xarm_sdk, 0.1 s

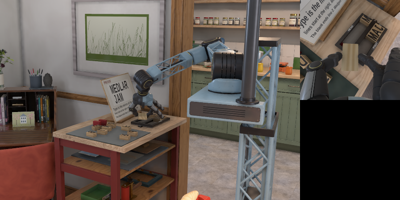R 589 -295 79, 24 -53 -82, -91 -42 1, 46, tips 0 -35 176, 30 119 162, 0 34 178, -30 114 165. Base. Camera -229 1670 616, 36 -91 -21, -93 -37 1
arm.set_servo_cartesian([589.3, -294.7, 79.0, 179.6, -35.3, -65.2])
arm.set_gripper_position(259)
arm.move_thumb(0.0, -35.3, 176.1)
arm.move_index(30.3, 118.9, 162.2)
arm.move_middle(0.0, 34.4, 178.2)
arm.move_ring(-30.3, 113.6, 165.3)
base.move(0.0, 0.0, 0.0)

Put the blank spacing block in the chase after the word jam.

arm.set_servo_cartesian([567.7, -333.2, 77.9, 178.4, -35.4, -86.0])
arm.set_gripper_position(178)
arm.move_thumb(0.0, -31.9, 175.4)
arm.move_index(30.3, 119.6, 162.0)
arm.move_middle(0.0, 29.7, 177.4)
arm.move_ring(-30.3, 113.5, 165.3)
base.move(0.1, 0.0, 0.0)
